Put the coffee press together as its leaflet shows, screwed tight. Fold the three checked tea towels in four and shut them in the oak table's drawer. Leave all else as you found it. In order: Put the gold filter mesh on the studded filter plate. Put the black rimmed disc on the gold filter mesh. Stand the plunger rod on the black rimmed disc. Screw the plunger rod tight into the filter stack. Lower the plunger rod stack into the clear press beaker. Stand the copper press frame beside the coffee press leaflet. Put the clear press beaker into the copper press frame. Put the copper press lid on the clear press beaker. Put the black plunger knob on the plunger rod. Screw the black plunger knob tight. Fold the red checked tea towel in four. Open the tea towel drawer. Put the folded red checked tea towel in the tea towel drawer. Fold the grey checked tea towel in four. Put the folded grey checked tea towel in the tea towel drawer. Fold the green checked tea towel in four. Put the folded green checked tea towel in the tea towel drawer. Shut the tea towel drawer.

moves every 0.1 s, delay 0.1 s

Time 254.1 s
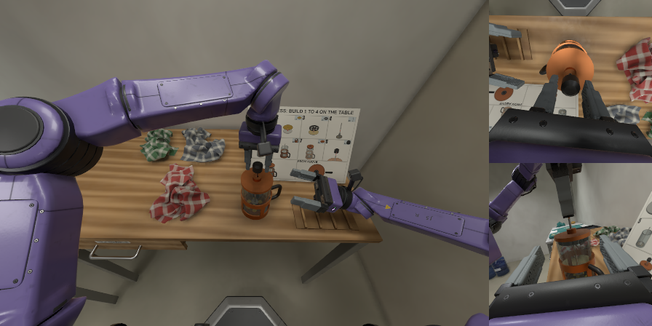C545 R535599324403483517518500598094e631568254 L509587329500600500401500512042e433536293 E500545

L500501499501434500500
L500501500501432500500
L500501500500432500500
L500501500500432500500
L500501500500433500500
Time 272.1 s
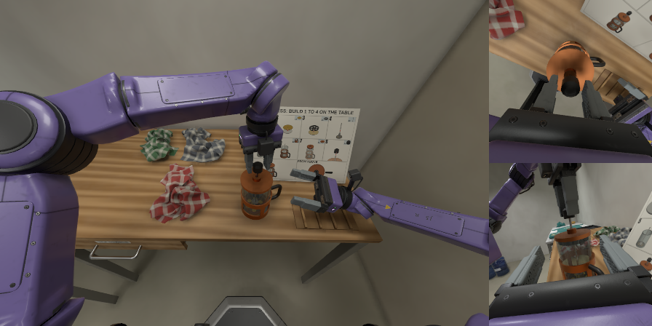C545 R535599324403483517518500598094e631568254 L509587329500600500594500535042e434533292 E500545

L500501500500436500500
L500501500500436500500
L500501500500436500500
L500501500500436500500
L500501499500436500500e502495495
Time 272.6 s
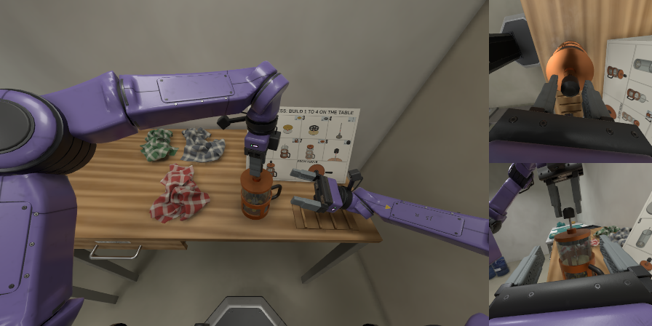C545 R535599324403482517518500598094e631568254 L509587329500600500525500597042e435532291 E500545

L499501499500436500500
L499501500500440500500
L500500500500457500500
hold
L500501500
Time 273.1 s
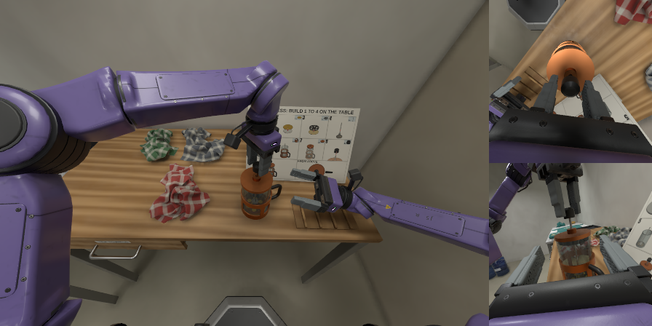C545 R535599324403482517518500598094e631568254 L509587329500600500440500580042e435530289 E500545

L500501500500499500460
L500501500500500500460
L500501500500500500460
hold
hold
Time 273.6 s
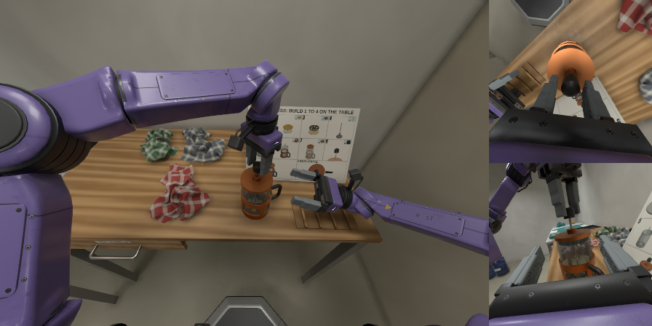C545 R535599324403482517518500598094e631568254 L510587329500600500435500576031e435530289 E500545

L499501500500500500490
L499501500500500500490
L499503500500500500490
L500505500500503500500
L500505500500520500500
L500505500500538500500
L500505500500553500500
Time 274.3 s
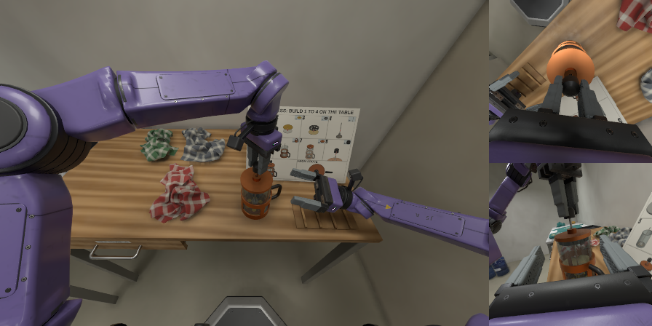C545 R535599324403482517518500598094e631568254 L509587329500600500439500580028e435530290 E500545

L500505500500558500500
L500505500500559500500
L500505500500559500500
L500505500500559500500
L500505500500559500500
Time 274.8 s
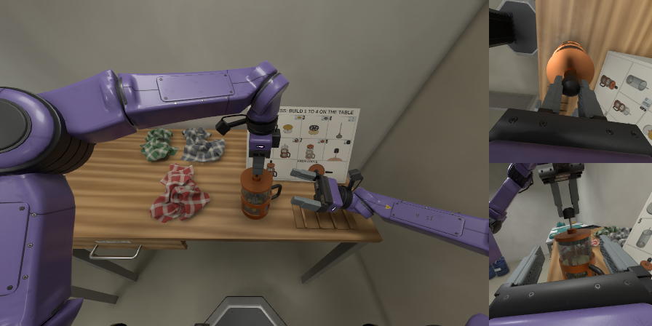C545 R535599324403483517518500598094e631568254 L510587329500600500517500599028e435532291 E500545

L499505500500559500500
L500505500500559500500
L500505501500559500500
L500505501500559501500
L500505501500559501500
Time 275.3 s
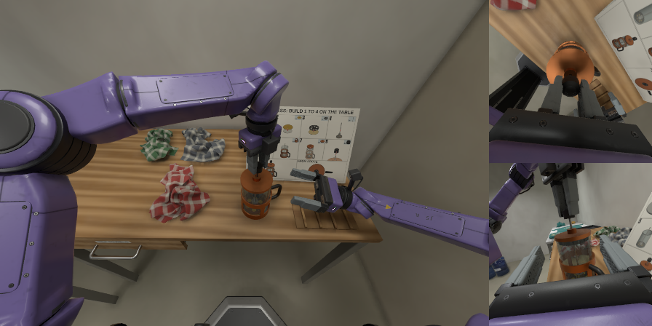C545 R535599324403483517518500598094e631568254 L509587329500600500586500551028e434533292 E500545

L500505500500559500500
L499505500500559500500
L499505500500559500500
L500505501500559500500
L500505501500556501500
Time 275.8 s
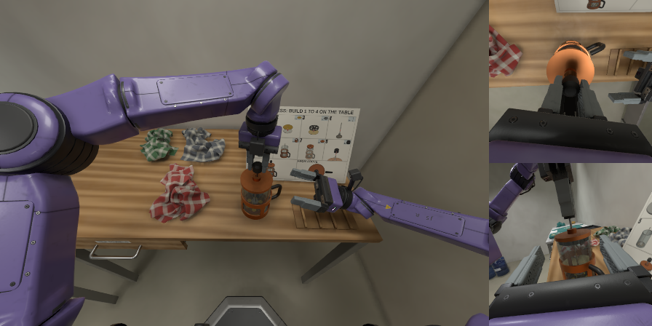C545 R535599324403482517518500598094e631568254 L509587329500600500594500467028e434534292 E500545

L500505501500540501500
hold
hold
hold
hold
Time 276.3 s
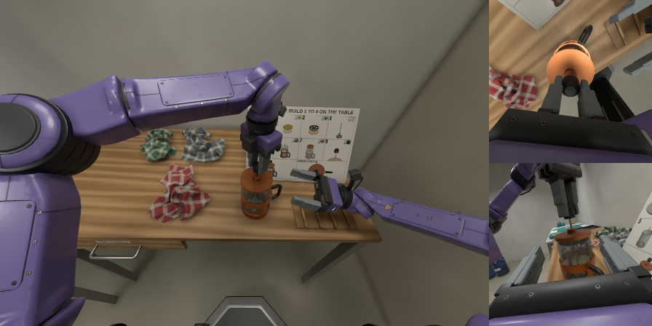C545 R535599324403482517518500598094e631568254 L509587329500600500565500424028e434534293 E500545

L500505500500516500500
L500505500500532500500
L500505500500544500500
L500505501500547500500
L500505501500547500500
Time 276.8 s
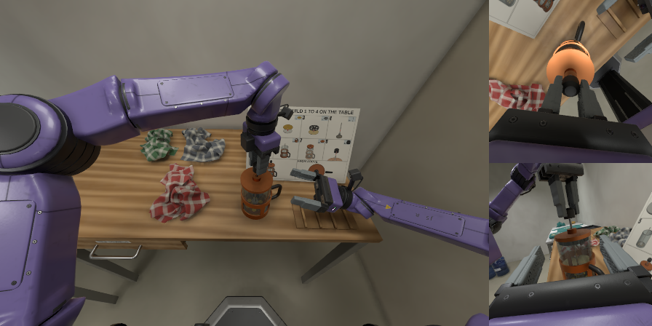C545 R535599324403483517518500598094e631568254 L509587329500600500541500409028e434534293 E500545

L500505501500548500500
L500505500500548500500
L500505500500548500500
L500505500500547500500
L500505501500547500500
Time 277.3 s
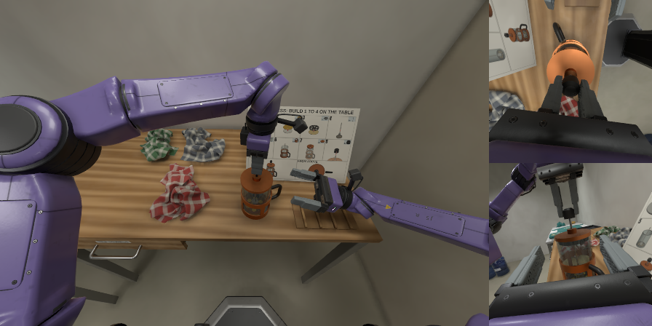C545 R535599324403483517518500598094e631568254 L509587329500600500472500404028e434535293 E500545

L500505500500547500500
L500505500500548500500
L500505500500548500500
L500505501500548500500
L500505501500548500500
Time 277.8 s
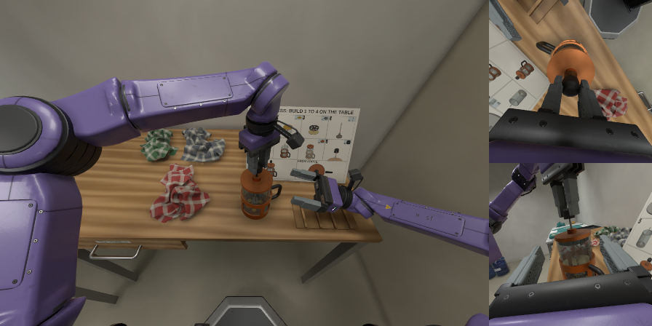C545 R535599324403483517518500598094e631568254 L509587329500600500417500444028e433535294 E500545

L500505500500547500500
L500505500500547500500
L500504500500545500500
L500504500500532500500
L500504500500517500500
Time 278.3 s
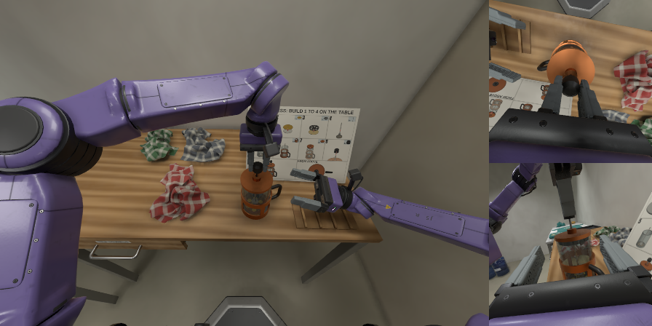C545 R535599324403482517518500598094e631568254 L509587329500600500401500510028e433536294 E500545

hold
hold
hold
L500503501500501500514
L500501501500497500500
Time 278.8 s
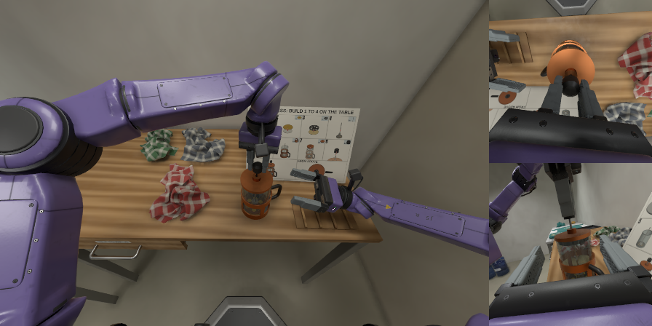C545 R535599324403482517518500598094e631568254 L509587329500600500403500525028e433536294 E500545

L500500501500478500500
L500499500500456500500e501496498
L500500499500439500500
L500500499500434500500
L500501499500432500500
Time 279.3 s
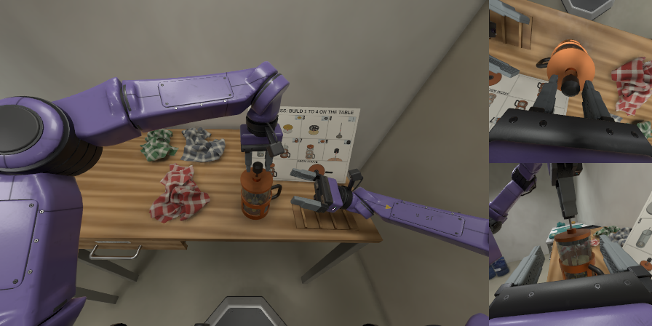C545 R535599324403482517518500598094e631568254 L509587329500600500401500485042e434535293 E500545

L499501500500432500500
L499501500500432500500
L500501500500433499500
L500501500501433500500
L500501500501433500500
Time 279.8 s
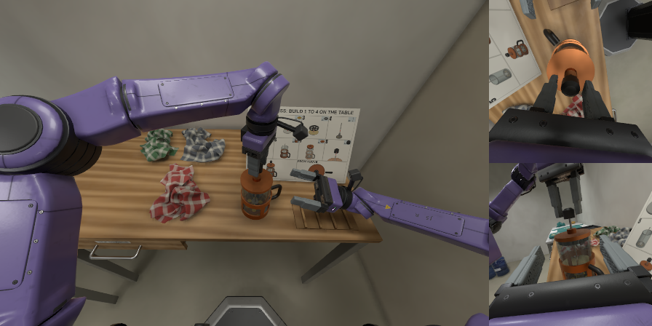C545 R535599324403482517518500598094e631568254 L509587329500600500461500408042e434535293 E500545

L500501500500432500500e501496497
L500501500500432500500
L500501500500432500500
L500501500500433500500
L500501500500433500500
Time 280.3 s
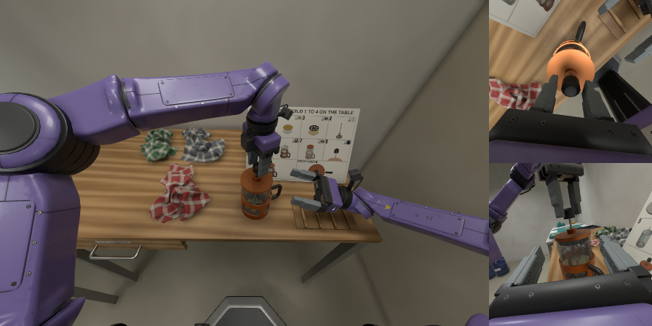C545 R535599324403482517518500598094e631568254 L509587329499600500557500418042e434534292 E500545

L500501500500432500500
L499501500500432500500
L500501499500432500500
L500501499500433500500
L500501499500433500500
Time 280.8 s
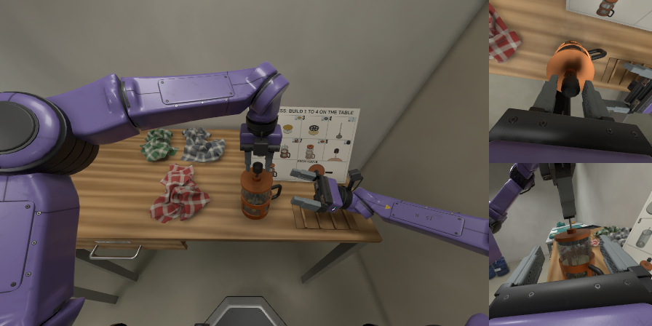C545 R535599324403482517518500598094e631568254 L509587329500600499600500505042e434533292 E500545

L500501500500433500500
L499501500500432500500
L500501500500432500500e502495496
L500501500500432500500
L500501500500433500500
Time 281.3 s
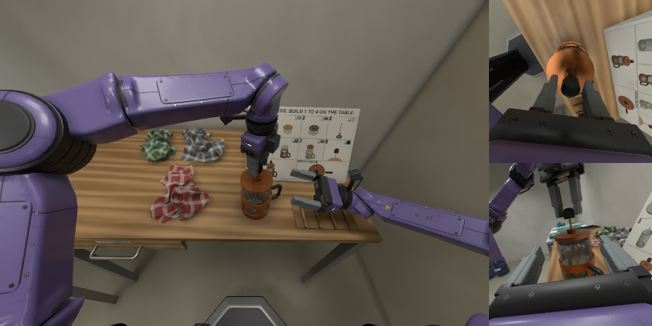C545 R535599324403483517518500598094e631568254 L509587329500600500548500587042e434532291 E500545

L500501500500432500500
L500500500500433500500
L500501500500436500500
L499501500500455500500
L499501500499476500500
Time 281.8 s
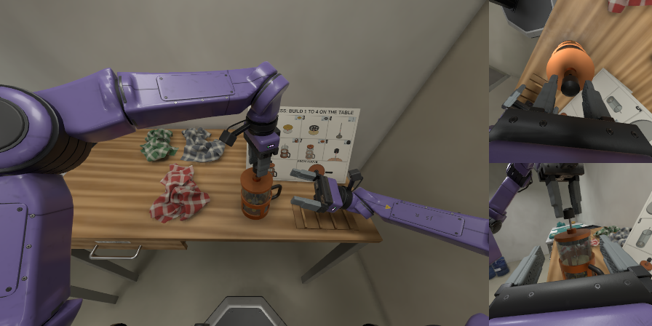C545 R535599324403483517518500598094e631568254 L510587329500600500452500588042e435530290 E500545

hold
L500501500500499500460
L500501500500501500460
L500501499500501500466
hold
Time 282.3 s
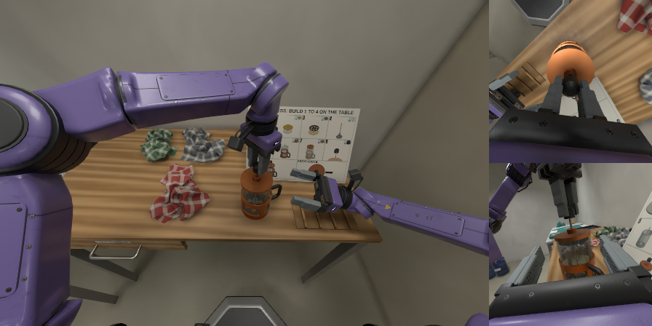C545 R535599324403483517518500598094e631568254 L509587329500600500435500576028e435530290 E500545

L500501500
L500504500
L500506500500503500500
L500507500500519500500
L500507500500538500500
L500507500499552500500
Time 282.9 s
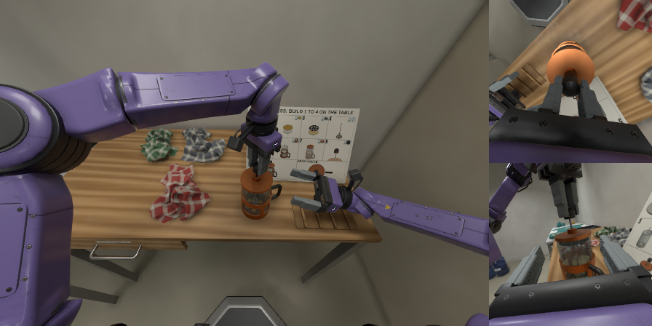C545 R535599324403482517518500598094e631568255 L509587329500600500440500580028e435530290 E500545

L500507501499558500500
L500507501499559500500
L500507500500559500500
L500507500500559500500
L500507500500559500500
